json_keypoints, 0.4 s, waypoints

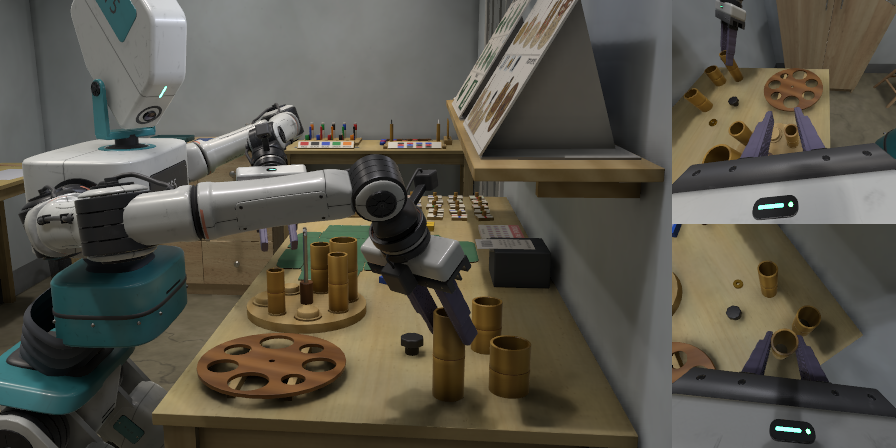R 637 -331 98, 37 43 -82, 76 -65 0, 42. L 356 -69 148, 22 -78 -58, -96 -26 -1, 39. Base. Camera 579 -1248 458, -10 97 -23, 99 10 -2
{"right": {"points": [593.0, -383.5, 196.6, 613.6, -311.4, 98.0, 660.9, -351.3, 98.1]}, "left": {"points": [330.0, 24.7, 218.1, 327.4, -76.9, 147.7, 384.7, -61.3, 148.0]}, "base": [0.0, 0.0, 0.000]}

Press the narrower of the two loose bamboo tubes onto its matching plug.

{"right": {"points": [559.9, -347.7, 230.8, 583.6, -277.5, 132.9, 623.3, -310.3, 132.6]}, "left": {"points": [400.3, -10.4, 214.7, 405.4, -116.8, 145.3, 480.8, -80.1, 145.2]}, "base": [-0.6, 0.1, 0.000]}
